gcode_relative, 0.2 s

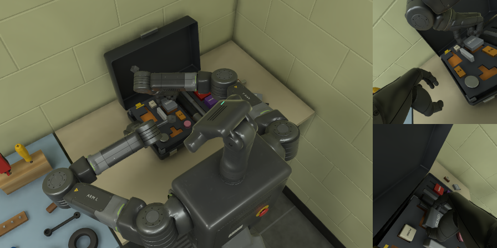R 548 -152 103, -1 0 -100, -2 -100 0, 47, tips 14 14 124, 24 76 125, 6 76 125, -10 43 56, -22 42 51. L 405 58 151, 0 0 -100, -100 -1 0, 38, tips 15 -20 124, 24 -73 125, 7 -73 125, -10 -40 65, -21 -39 60. Base. Camera -258 328 1268, 46 -33 -82, -59 -81 0

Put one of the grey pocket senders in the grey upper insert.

T1 G91 G1 X0.2 Y0.0 Z-0.7 A0.0 B0.0 C0.0 S32.2
T2 G91 G1 X0.0 Y0.0 Z0.0 A0.0 B0.0 C0.0 S37.6
